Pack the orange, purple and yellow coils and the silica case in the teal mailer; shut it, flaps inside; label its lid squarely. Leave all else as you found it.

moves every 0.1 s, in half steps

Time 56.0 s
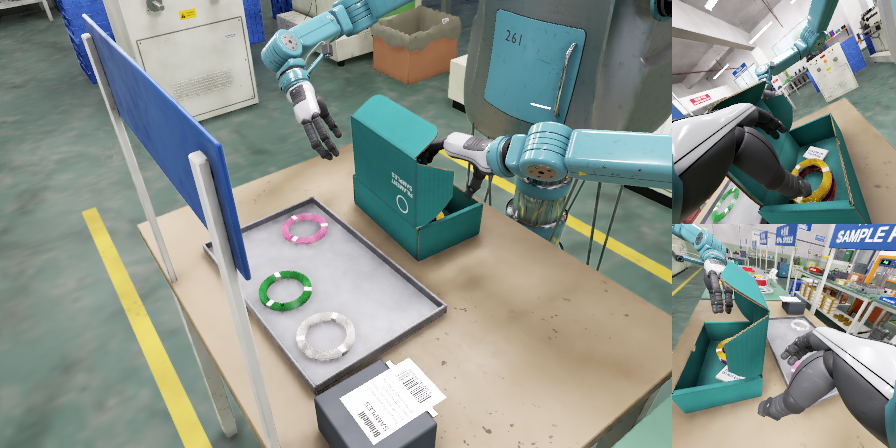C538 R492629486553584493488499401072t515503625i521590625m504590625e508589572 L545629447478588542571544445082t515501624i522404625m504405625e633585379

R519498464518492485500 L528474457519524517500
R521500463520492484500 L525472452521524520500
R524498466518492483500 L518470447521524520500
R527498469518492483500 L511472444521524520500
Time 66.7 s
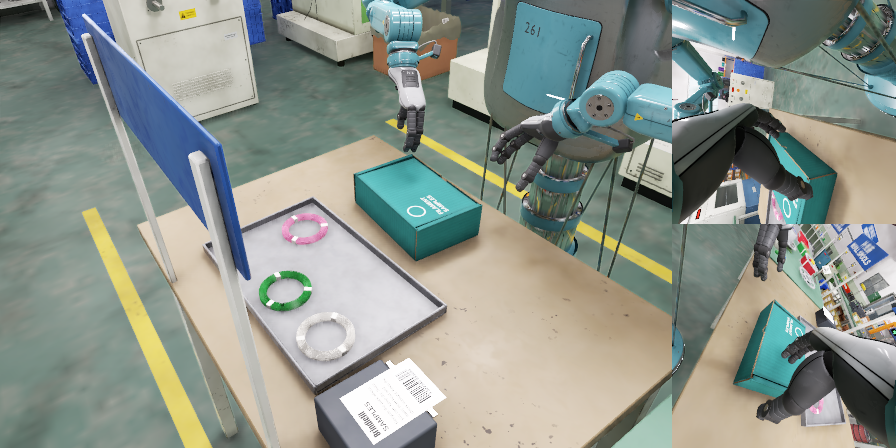C538 R530632495486599503512505401079t515500624i521593626m504594625e526589588 L574632452449586493511498401086t515504624i521402625m504402625e651586384

hold
hold
hold
hold
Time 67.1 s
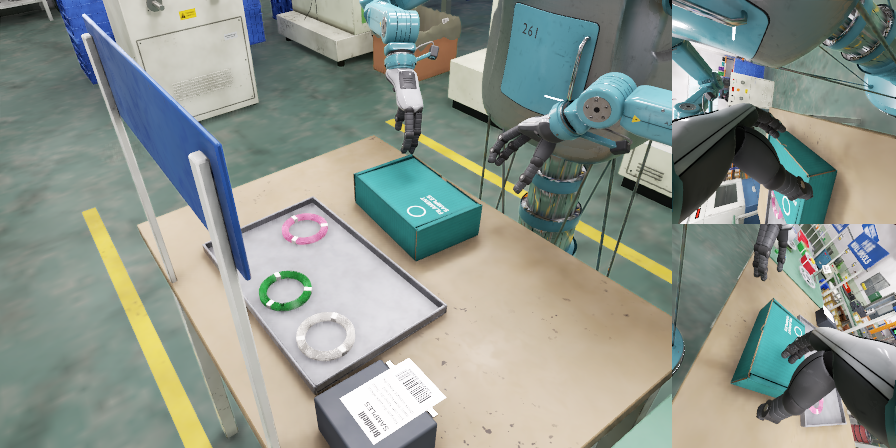C538 R529632494486599503513505401079t515500624i521593626m504594625e525589588 L573632452449586493511498401086t515504624i521402625m504402625e651586384

hold
hold
hold
hold
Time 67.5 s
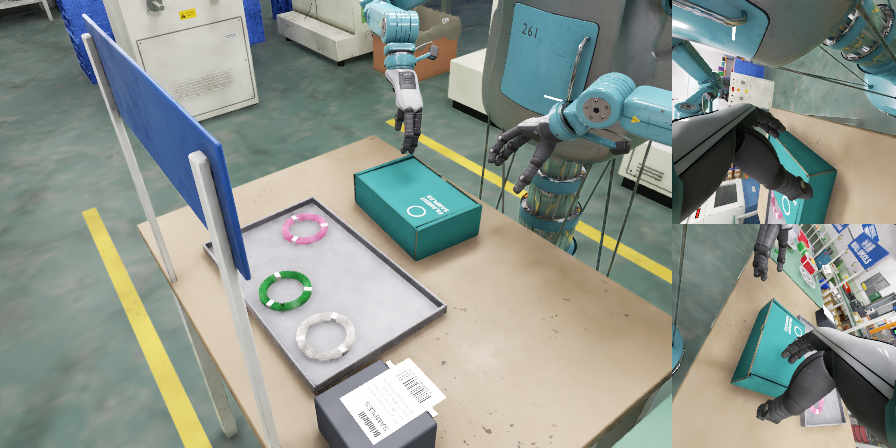C538 R529632494486599503513505401079t515500624i521593626m504594625e525589588 L573632452449586493511498401086t515504624i521402625m504402625e651586384

hold
R484496500501500498500t500506500i500496500m500495500 L491504479491502502500t500495500i500506500m500505500
R467490500501500496500t500512500i500490500m500489500 L480506458481506503500t500489500i500511500m500511500
R449484499504500493500t500513500i500489500m500488500 L473510439472510505500t500488500i500512500m500512500
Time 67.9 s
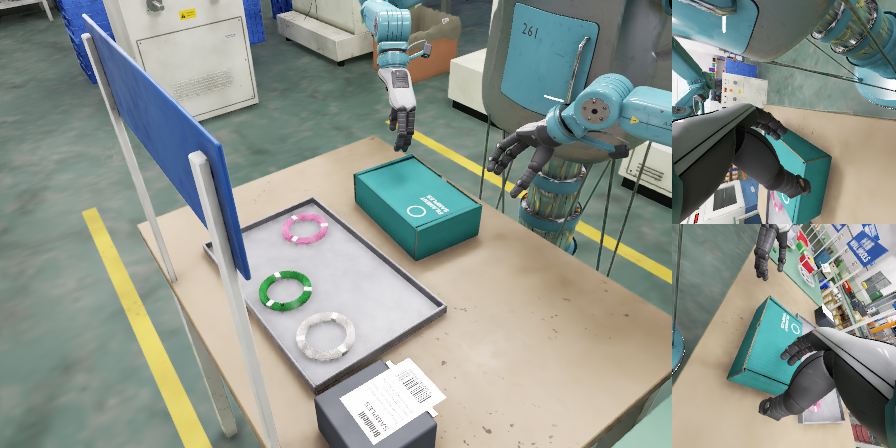C538 R526632494487599504513505401070t515505624i521589626m504589625e525588588 L571632447448585488509492401076t515499624i521408625m504407625e650585384

R438482498504500491500t500512500i500489500m500488500 L469512430467510506500t500488500i500512500m500512500
R432480499503502490500t500511500i500489500m500488500 L468512425465510507500t500489500i500512500m500512500
R432480501502502492500t500501500i500499500m500499500 L467512427465510507500t500489500i500512500m500512500
R434480499504500493500t500505500i500496500m500499500 L467512427465510505500t500490500i500511500m500512500
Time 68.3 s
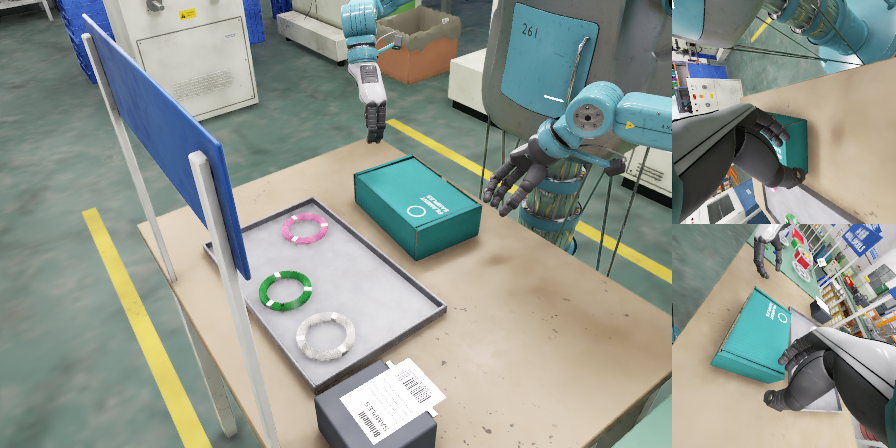C538 R510627494495600506513507401046t515517624i521578626m504577625e522584585 L563635429442576471502465406044t515483624i521425625m504424625e648583382

R438482498504500493500t500501500i500496500m500496500 L467514427465510505500t500491500i500505500m500505500
R451486499503500495500t500503500m500495500 L467514427465510507500t500497500i500504500m500504500
R467490500503500497500t500499500i500499500m500499500 L469514428465510507500t500497500
R484494500t500506499i500496499m500500499 L469512428465510507500t500499500
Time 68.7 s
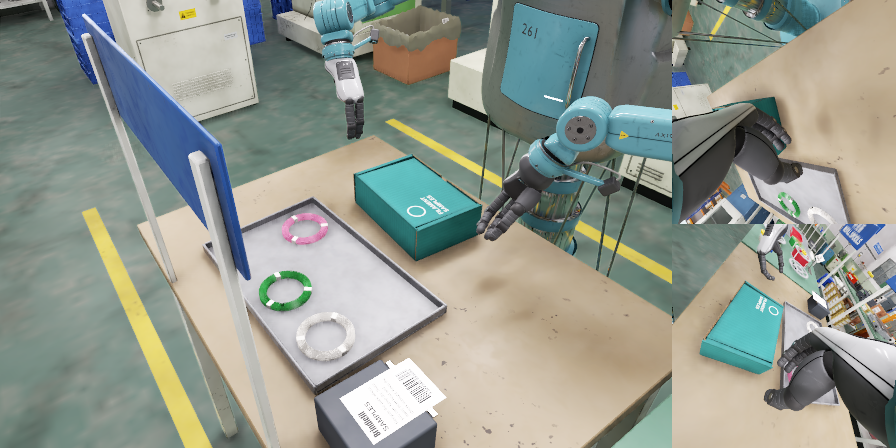C538 R501624494499600509513509401041t515518624i521574626m504574625e519583581 L556637413435563457497443418033t515478625i521430625m504430625e645582382

Rt500501500i500499500m500499500 L467512429465510505500t500494499i500504499m500503499
Rt500502500i500497500 L467514429465510505500t500499500i500501500m500501500
Rt500506499i500495499m500497500 L467514427465510507500t500499500
Rt500501500i500499500m500501500 L470514426465512507500
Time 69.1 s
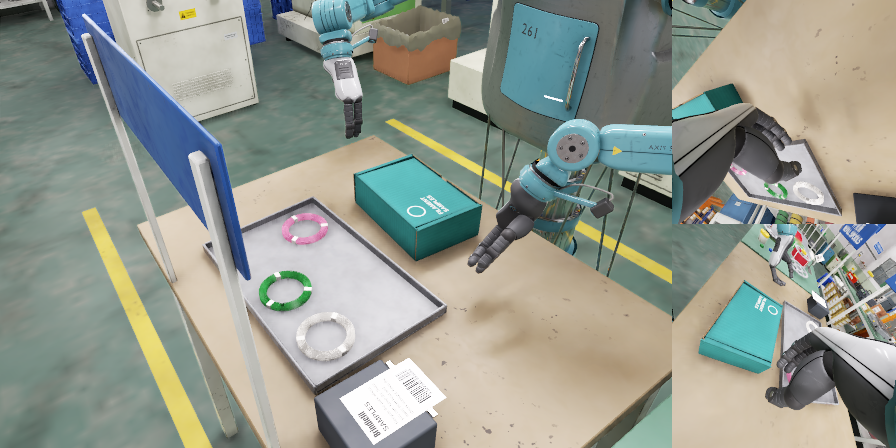C538 R501624494499600509513509401032t515523624i521569625m504572625e519582580 L548640397429548448495423436029t515475624i521431625m504431625e643582382

Ri500502500m500499500 L470514426467512506500i500499500
Rt500497501 L470516424467510506500
Rm500499500 L468516423465510507500
L470516424465510507500
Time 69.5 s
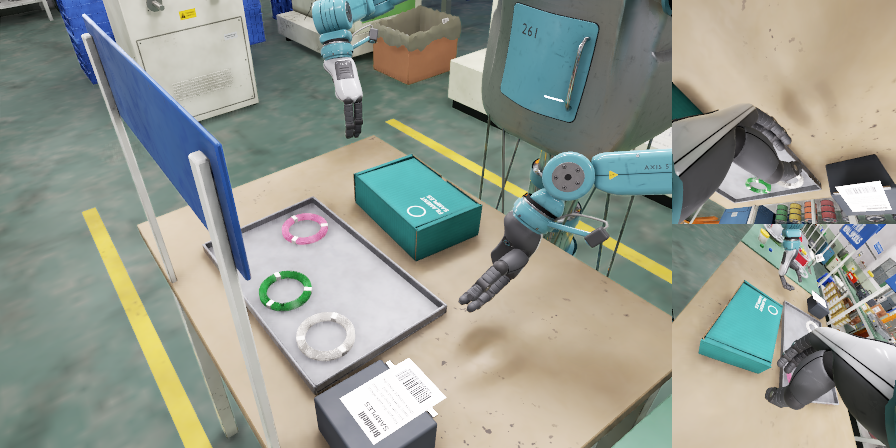C538 R501624494499600509513509401036t515521624i521572625m504572625e519582580 L541642381423531445494410458030t515475624i521431625m504431625e641584383

L471516422465510507500
L468516425465510507500
L465514429467510508500
L463512437467510506500
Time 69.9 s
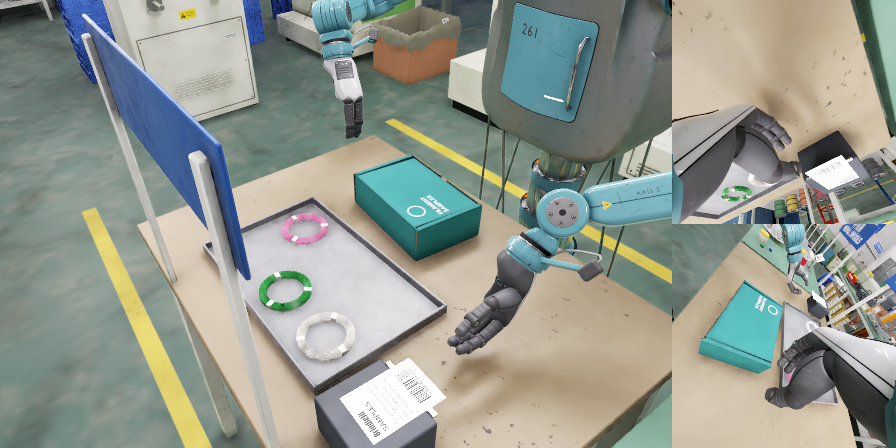C538 R501624494498600509513509401036t515521625i521572625m504572625e519582580 L534645365417513445497402482030t515475624i521431625m504431625e637586384

L461510444467510506500
L461508459474508506500
L470504473482506504500
L483502487491502502500
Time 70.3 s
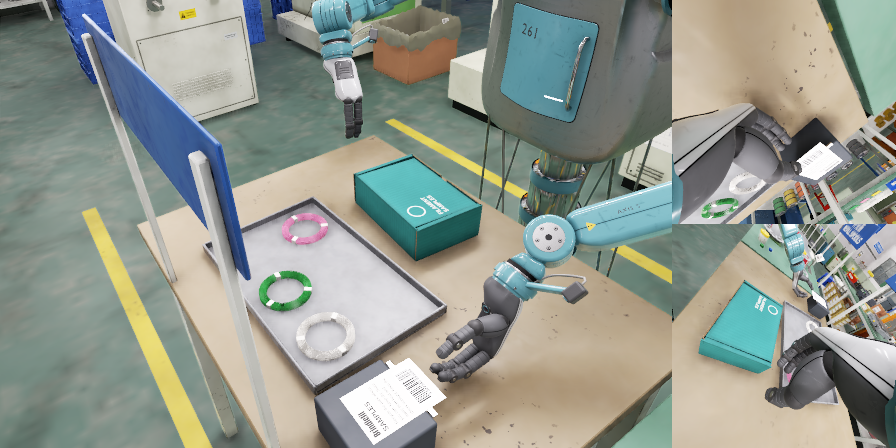C538 R501624494498600509513509401036t515521625i521572625m504572625e519582580 L527646357414501449499400499030t515475624i521431625m504431625e630590387

L495500497496500501500
hold
hold
L492500492t500497500i500502500m500503500
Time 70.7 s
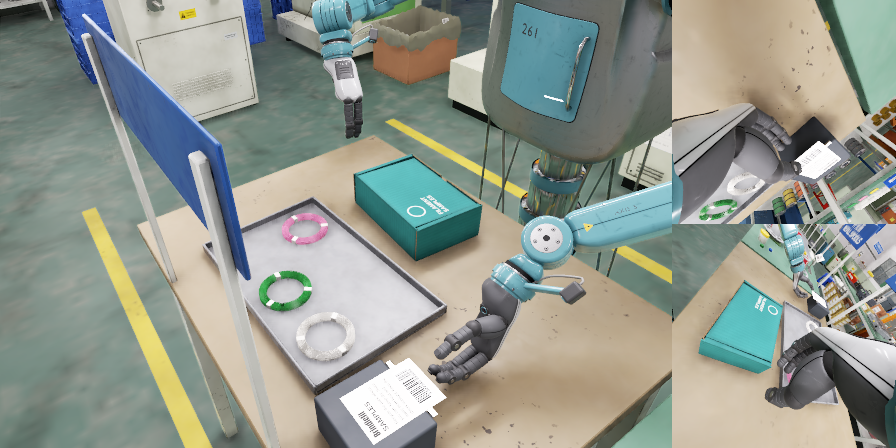C538 R501624494498600509513509401036t515521625i521572625m504572625e519582580 L526646356414500449500400500029t515475624i521431625m504431625e630591387

L484500483t500495500i500504500m500505500
L480500482t500495500i500504500m500505500
L479500484t500495500i500505500m500505500
L481500487500498500500t500496500i500505500m500505500
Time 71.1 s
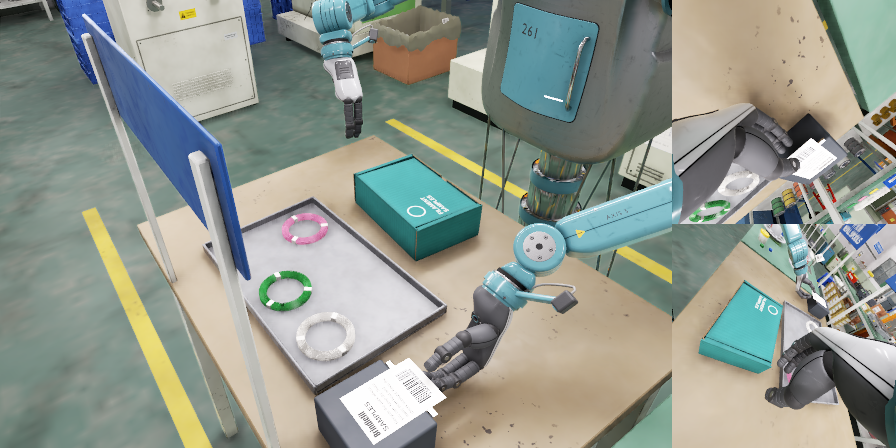C538 R501624494498600509513509401036t515521625i521572625m504572625e519582580 L522646353414500448500400500018t515470624i521436625m504437625e625590388

L482498489t500496500i500505500m500505500
L489500495t500496500i500505500m500505500
L497500497t500496500i500505500m500505500
Lt500496500i500505500m500505500
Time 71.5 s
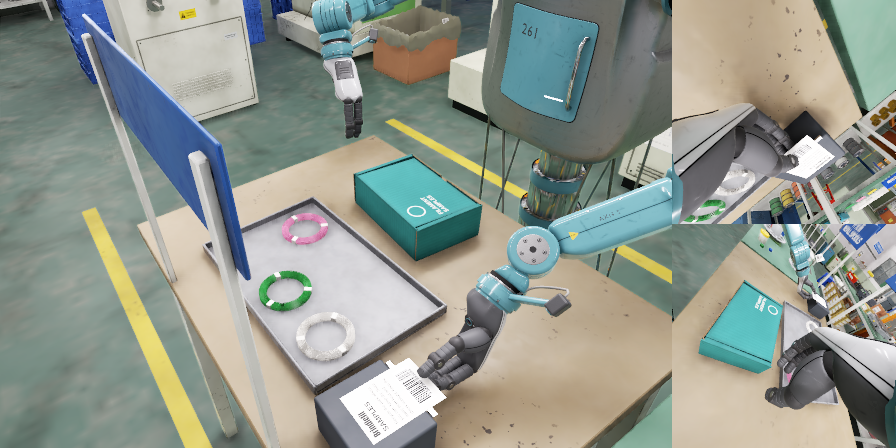C538 R501624494499600509513509401036t515521625i521572625m504572625e519582580 L520645352415500448500400500007t515465624i521442625m504443626e623590389

Lt500496500i500505500m500505500
Lt500495500i500505500m500505500
Lt500495500i500505500
Lt500495500i500504500
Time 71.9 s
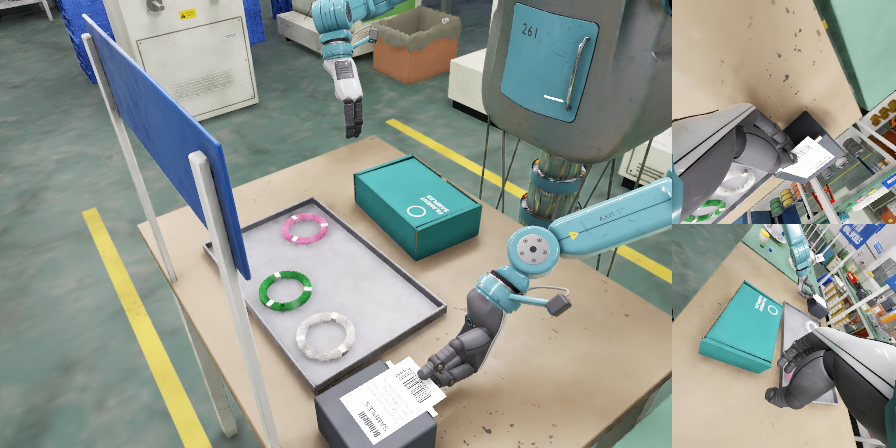C538 R501624494499600509513509401036t515521625i521572625m504572625e519582580 L520645352415500448500400500000t515461625i521447626m504448626e623590389

L500498500t500497499i500502499m500502499
L503486503t500492497i500504498m500504498
L507470504t501488495i499507496m500506497
L511462507t501488495i499508496
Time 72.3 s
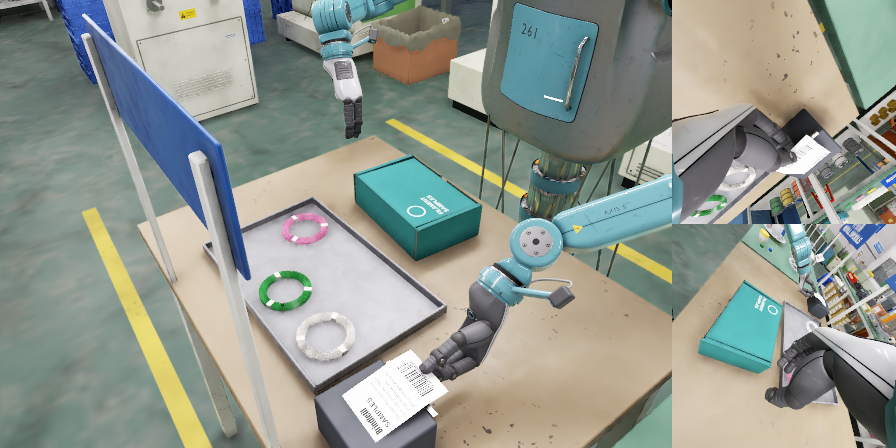C538 R501624494499600509513509401036t515521625i521572625m504572625e519582580 L521643352415500448500400500000t516459624i521448625m504448626e624589388

L511460507t501487495i499509496m500506497
L509464504i499509497
L507466504
L505478503
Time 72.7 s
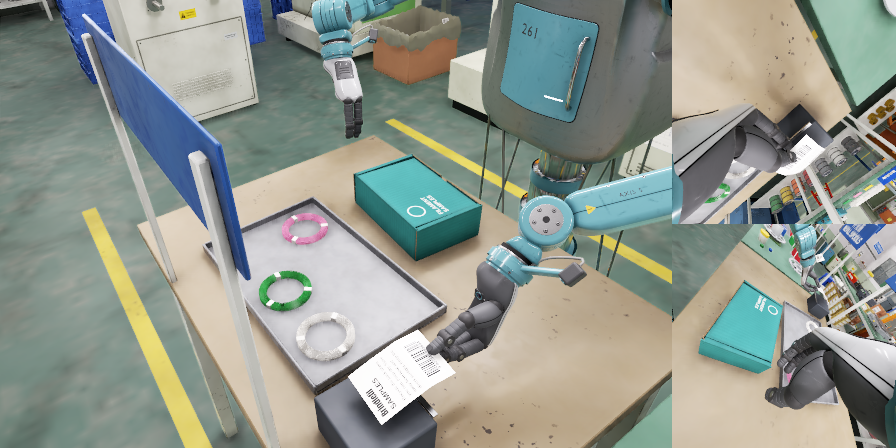C538 R501624494499600509513509401036t515521625i521572625m504572625e519582580 L523635353415500448500400500000t515459624i520448625m504449625e628585385

hold
hold
hold
hold
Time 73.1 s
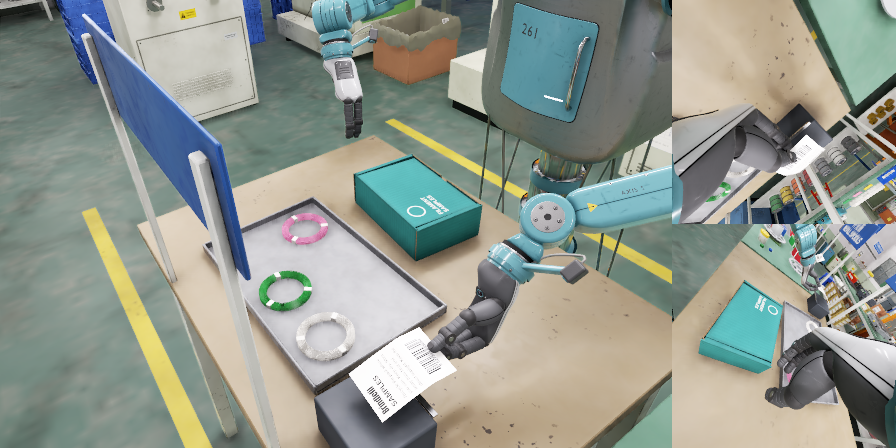C538 R501624494499600509513509401036t515521625i521572625m504572625e519582580 L523634353415500448500400500000t515459624i520448625m504449625e629584384

L502494532503502497500
L506488566504502493500
L507484591505502489500
L508482603505502487500
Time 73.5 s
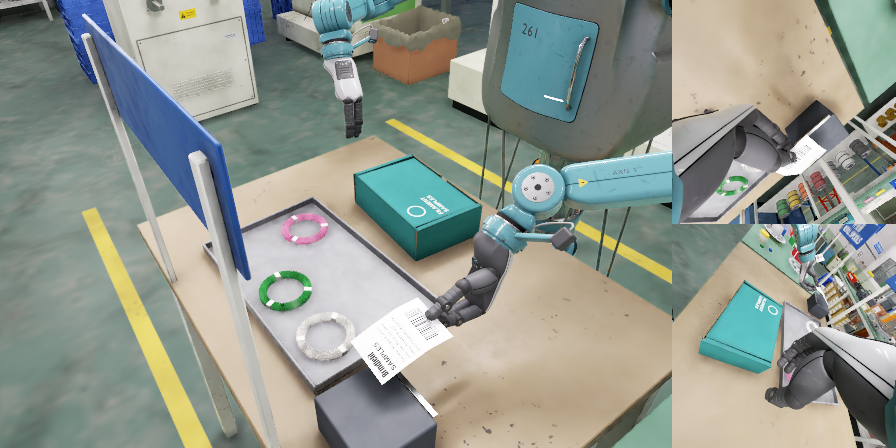C538 R501624494499600509513509401036t515521625i521572625m504572625e519582580 L524631368414507449494400497000t515459624i520448625m504449625e629584384

L508480612505502487500
L508480612505502487500
L508482612505502487500
L508482612506502485500
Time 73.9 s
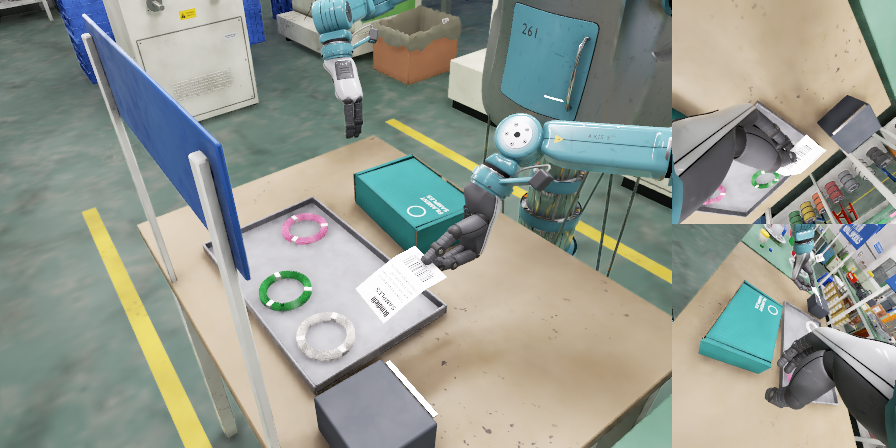C538 R501624494499600509513509401036t515521625i521572625m504572625e519582580 L527628392415517451484402493000t515459624i520448625m504449625e625584385

L508482612506502485500
L508484612505502487500
L508486612505502487500
L508486612505502487500
